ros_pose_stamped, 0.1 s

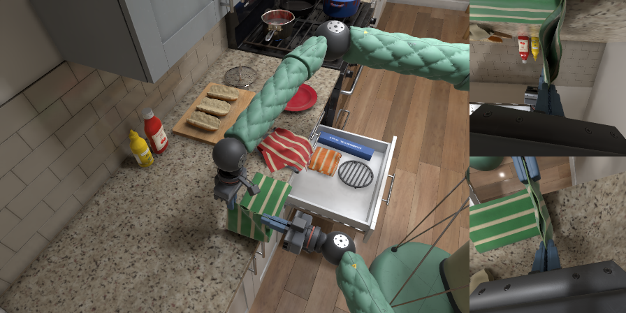R 907 44 568, 6 11 -99, 41 90 12, 3. L 804 93 570, 92 -38 1, 38 91 17, 3. Base. Camera 796 518 1366, 11 -64 -76, -99 -7 -8
right_pose: {position: {x: 0.9073, y: 0.0439, z: 0.5680}, orientation: {x: 0.211, y: 0.976, z: 0.061, w: 0.016}}
right_gripper: {position: 0.0027}
left_pose: {position: {x: 0.8035, y: 0.0928, z: 0.5700}, orientation: {x: 0.197, y: 0.677, z: -0.078, w: 0.705}}
left_gripper: {position: 0.0026}
base: {forward: 0.0000, left: 0.0000, turn_left: 0.000}

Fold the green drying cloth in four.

right_pose: {position: {x: 0.8983, y: 0.0226, z: 0.5691}, orientation: {x: 0.214, y: 0.973, z: 0.083, w: 0.018}}
right_gripper: {position: 0.0000}
left_pose: {position: {x: 0.7943, y: 0.0703, z: 0.5699}, orientation: {x: 0.220, y: 0.667, z: -0.057, w: 0.709}}
left_gripper: {position: 0.0000}
